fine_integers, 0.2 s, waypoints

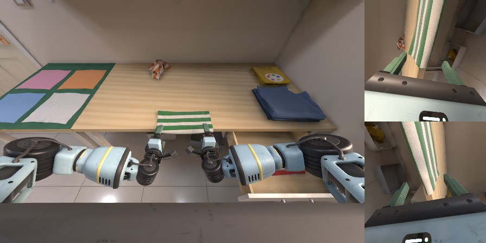R 524 -110 783, 94 0 -34, 34 0 94, 90. L 513 101 784, 93 -11 -34, -35 0 -94, 90. Base. Head 0 52. Camera 190 0 1303, 62 0 -78, 0 -100 0
52354,-11044,78343,14598,14571,10311,8974,51266,10113,78444,-14279,15395,-11137,9024,0,0,0,-4,8992

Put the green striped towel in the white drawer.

55754,-11046,78343,14673,14681,10225,8974,54666,10112,78444,-14415,15531,-11053,9024,30,0,0,-6,8993
